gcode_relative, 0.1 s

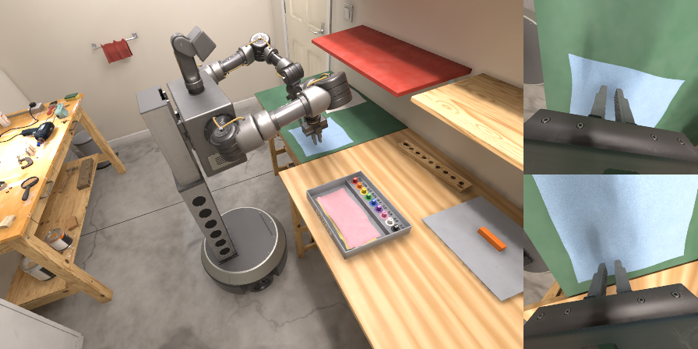R 510 -100 45, 15 -2 -99, 98 -12 15, 15. L 533 67 46, 14 -2 -99, 98 -12 14, 15. Base. Camera -46 -968 860, 19 69 -70, 90 -41 -16

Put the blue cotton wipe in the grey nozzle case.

T1 G91 G1 X3.6 Y-1.0 Z0.4 A0.3 B1.1 C0.0 S40.1
T2 G91 G1 X3.4 Y-0.3 Z-0.6 A0.2 B1.1 C0.0 S40.0
